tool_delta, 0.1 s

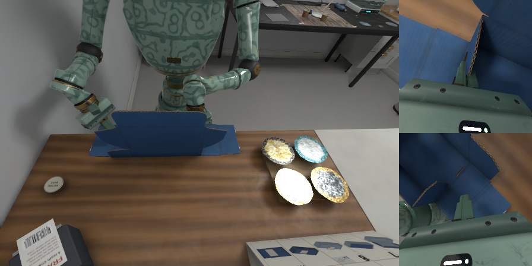R -270 543 405, 43 89 -17, -49 8 -87, 0. L 40 577 410, 13 89 -43, -97 2 -24, 2. Base. Camera 1395, 7 79 61, 100 -8 0

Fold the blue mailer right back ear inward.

R508564508514517517500 L496499508500499499498 B500500500
